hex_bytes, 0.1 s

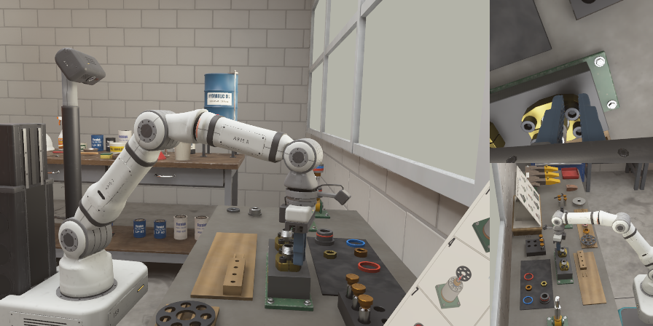R 125 306 790, 0 100 0, -31 0 -95, 16. Base. Camera 397, 0 13 99, 100 -2 0

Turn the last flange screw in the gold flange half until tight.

8008148027FF803AABE3C800800800
